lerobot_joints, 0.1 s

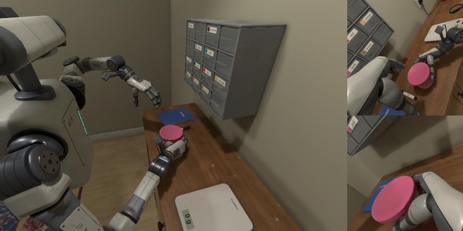R joints 16 18 -47 100 -146 21 -112, 431 125 67, 0 96 -29, 100 0 2, 87, tips 11 -6 124, 21 97 125, 4 95 126, -12 92 121, -27 91 109. L joints 74 102 -56 142 101 -51 4, 331 205 228, 16 -9 -98, -77 61 -18, 96, tips 15 10 124, 21 -104 124, 4 -104 125, -13 -105 122, -28 -101 104. Torso joints 537. Camera 272 -451 592, 23 80 -55, 96 -28 0
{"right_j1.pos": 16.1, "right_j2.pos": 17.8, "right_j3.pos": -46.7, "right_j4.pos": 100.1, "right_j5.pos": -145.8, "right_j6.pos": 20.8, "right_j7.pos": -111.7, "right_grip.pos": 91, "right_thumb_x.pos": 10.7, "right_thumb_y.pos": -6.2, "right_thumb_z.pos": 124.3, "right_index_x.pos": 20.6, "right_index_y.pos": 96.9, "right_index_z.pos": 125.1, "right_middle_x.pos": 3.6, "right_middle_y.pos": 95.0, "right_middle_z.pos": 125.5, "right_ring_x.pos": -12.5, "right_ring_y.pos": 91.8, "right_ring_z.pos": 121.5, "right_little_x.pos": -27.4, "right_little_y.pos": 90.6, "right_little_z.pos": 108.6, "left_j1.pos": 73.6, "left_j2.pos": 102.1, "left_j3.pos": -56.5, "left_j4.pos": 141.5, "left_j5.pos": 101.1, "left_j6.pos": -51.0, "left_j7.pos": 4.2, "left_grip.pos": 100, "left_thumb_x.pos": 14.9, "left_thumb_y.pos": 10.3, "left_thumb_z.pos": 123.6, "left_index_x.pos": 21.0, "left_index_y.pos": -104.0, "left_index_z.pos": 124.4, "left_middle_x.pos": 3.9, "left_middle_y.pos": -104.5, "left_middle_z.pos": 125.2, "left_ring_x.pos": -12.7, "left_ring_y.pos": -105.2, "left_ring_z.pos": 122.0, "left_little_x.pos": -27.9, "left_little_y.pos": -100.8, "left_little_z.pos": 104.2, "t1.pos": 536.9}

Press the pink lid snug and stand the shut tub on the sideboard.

{"right_j1.pos": 15.4, "right_j2.pos": 17.2, "right_j3.pos": -46.3, "right_j4.pos": 99.4, "right_j5.pos": -146.8, "right_j6.pos": 21.0, "right_j7.pos": -111.8, "right_grip.pos": 75, "right_thumb_x.pos": 10.4, "right_thumb_y.pos": 29.6, "right_thumb_z.pos": 126.4, "right_index_x.pos": 20.8, "right_index_y.pos": 75.5, "right_index_z.pos": 126.2, "right_middle_x.pos": 4.3, "right_middle_y.pos": 82.5, "right_middle_z.pos": 124.9, "right_ring_x.pos": -12.6, "right_ring_y.pos": 86.8, "right_ring_z.pos": 122.0, "right_little_x.pos": -27.3, "right_little_y.pos": 91.3, "right_little_z.pos": 108.7, "left_j1.pos": 74.0, "left_j2.pos": 104.6, "left_j3.pos": -57.1, "left_j4.pos": 141.4, "left_j5.pos": 103.8, "left_j6.pos": -50.4, "left_j7.pos": 1.0, "left_grip.pos": 100, "left_thumb_x.pos": 15.2, "left_thumb_y.pos": 10.4, "left_thumb_z.pos": 123.7, "left_index_x.pos": 21.1, "left_index_y.pos": -104.6, "left_index_z.pos": 124.3, "left_middle_x.pos": 3.9, "left_middle_y.pos": -104.6, "left_middle_z.pos": 125.1, "left_ring_x.pos": -12.6, "left_ring_y.pos": -105.1, "left_ring_z.pos": 122.0, "left_little_x.pos": -28.4, "left_little_y.pos": -102.9, "left_little_z.pos": 103.0, "t1.pos": 536.9}
